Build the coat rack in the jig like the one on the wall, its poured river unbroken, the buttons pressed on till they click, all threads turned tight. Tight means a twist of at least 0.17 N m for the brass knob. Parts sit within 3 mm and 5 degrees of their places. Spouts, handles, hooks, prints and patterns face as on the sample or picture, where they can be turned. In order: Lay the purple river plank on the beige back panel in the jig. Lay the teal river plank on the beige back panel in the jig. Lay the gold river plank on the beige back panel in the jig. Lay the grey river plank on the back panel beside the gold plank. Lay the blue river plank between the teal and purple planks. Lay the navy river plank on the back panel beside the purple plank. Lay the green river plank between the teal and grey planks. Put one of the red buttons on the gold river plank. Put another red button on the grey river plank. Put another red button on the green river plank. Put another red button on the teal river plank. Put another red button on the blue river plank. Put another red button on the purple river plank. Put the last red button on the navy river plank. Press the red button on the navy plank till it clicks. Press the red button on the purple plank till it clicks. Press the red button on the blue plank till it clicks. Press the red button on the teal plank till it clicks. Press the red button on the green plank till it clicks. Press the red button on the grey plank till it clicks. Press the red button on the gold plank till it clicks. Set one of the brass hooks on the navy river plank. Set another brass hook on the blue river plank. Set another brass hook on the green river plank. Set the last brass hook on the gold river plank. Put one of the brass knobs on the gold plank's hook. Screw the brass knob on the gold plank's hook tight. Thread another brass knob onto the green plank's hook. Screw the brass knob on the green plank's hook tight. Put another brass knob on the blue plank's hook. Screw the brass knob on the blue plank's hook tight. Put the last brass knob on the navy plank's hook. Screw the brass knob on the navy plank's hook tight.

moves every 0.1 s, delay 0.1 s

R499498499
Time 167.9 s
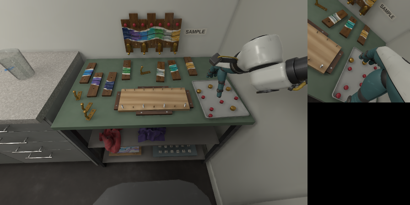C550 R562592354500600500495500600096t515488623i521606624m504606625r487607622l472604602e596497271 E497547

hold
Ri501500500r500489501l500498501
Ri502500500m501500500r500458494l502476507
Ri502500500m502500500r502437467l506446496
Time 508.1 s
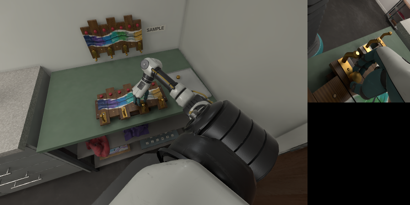C554 R482658365497600497429496430019t515529624i524563626m506564625r490540565l479539559e544610322 E452554

R499498499501501500500m499480490r500500497
R499497499501508500500i496476490m499479490r500500497l501501498
R499497499500516500500l500500498
R499498499500520500500t506540480m499480490r500500497l500500498
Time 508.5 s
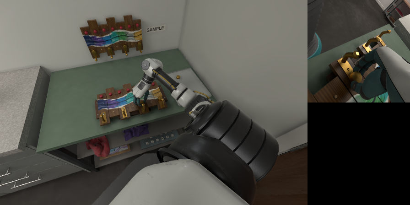C554 R483658365498600497422496438018t513530624i520563625m506563625r490540561l479540555e548610321 E452554

R499498500500520500500t507539481i500476490m499481491l500500498
R499498500501520501500t507537483i500477491m501482492r500501497l500501498
R499498500501521501500t507536483i498479491m502483492l500501498
R499498499500521500500t507533485i496482493m501484493r500501498l500501498
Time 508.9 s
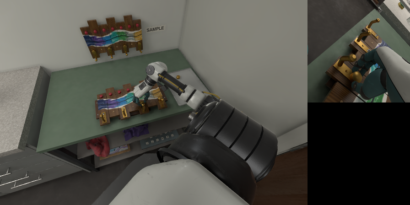C554 R483658365496600499407496463018t511530623i523562625m506563625r490541558l479541553e558607318 E452554

R499498500500521500500t508532487i498483493m499484493
R499498500500521500500t510530488i497484494m500485493r500501499l500501499
R499498500500520500500t511528489i496486494m500485493
R499498500501520500500t512527490i496486495r499501499
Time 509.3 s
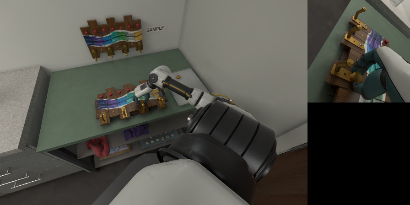C554 R482658365496600499401496491017t509530623i525561625m506564625r490541557l478542551e565605315 E452554

R499498500501519500500t512526490m500485494r499501499
R499498500500513500500r499502499
hold
Rt513526490m499485493r500501500
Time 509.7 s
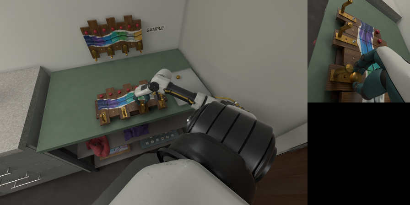C554 R482658365496600500400496509017t510530623i525561625m507564625r490543556l478542551e568606312 E452554

hold
Rt514526490
R500498501501505499500t514526490
R500498501501512499500
R500498501500514500500
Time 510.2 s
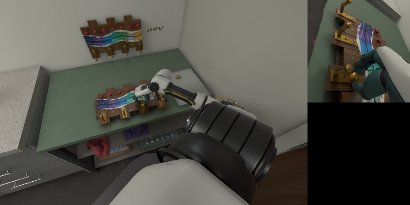C554 R482658365496600501401496513018t512530623i525561626m506564625r490543556l478542551e569606311 E452554

hold
Rt513527490i496485494
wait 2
R499499500500500500500t513528489i496484494m499485493
hold
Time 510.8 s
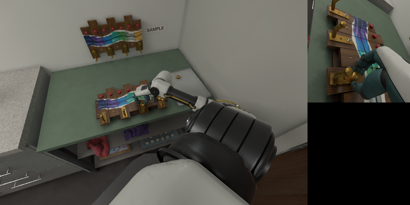C554 R483658365496600501403496522018t513530624i525561625m506564625r490543556l478542551e569607310 E452554

hold
hold
R499498500500495497500t508517495i497490497m500491497
R500498501500489495500t501503499i499498499m500498499
